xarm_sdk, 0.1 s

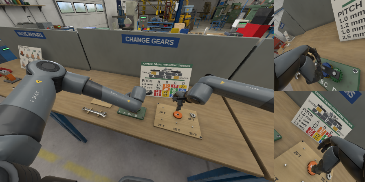R 545 -201 138, 1 0 -100, 100 0 1, 60, tips 17 8 124, 27 85 124, 6 84 125, -13 40 66. L 561 100 85, 2 0 -100, -75 -66 -2, 4, tips 17 -32 107, 25 -59 109, 6 -45 64, -14 -43 56. Base. Head 7 42. Camera 133 10 602, 74 9 -67, 12 -99 0
right.set_servo_cartesian([545.4, -200.8, 138.2, 179.7, 0.0, 90.2])
right.set_gripper_position(528)
right.move_thumb(16.6, 8.4, 124.1)
right.move_index(27.0, 84.8, 124.4)
right.move_middle(5.6, 84.2, 124.6)
right.move_ring(-13.1, 40.1, 66.4)
left.set_servo_cartesian([561.0, 99.5, 84.7, -179.0, -0.5, -48.5])
left.set_gripper_position(32)
left.move_thumb(16.7, -31.9, 107.1)
left.move_index(25.0, -59.1, 109.1)
left.move_middle(5.6, -45.0, 63.5)
left.move_ring(-13.6, -43.0, 56.2)
base.move(0.0, 0.0, 0.0)
head.move(7.0, 42.1)

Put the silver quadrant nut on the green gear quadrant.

right.set_servo_cartesian([545.4, -200.6, 138.3, 179.7, 0.0, 90.2])
right.set_gripper_position(529)
right.move_thumb(16.7, 8.0, 124.1)
right.move_index(26.9, 84.8, 124.3)
right.move_middle(5.6, 84.4, 124.6)
right.move_ring(-13.2, 40.6, 66.3)
left.set_servo_cartesian([561.2, 99.5, 80.5, -179.0, -0.5, -48.5])
left.set_gripper_position(0)
left.move_thumb(20.1, -49.4, 98.4)
left.move_index(24.0, -41.2, 97.1)
left.move_ring(-13.5, -43.0, 56.1)
head.move(7.1, 42.0)
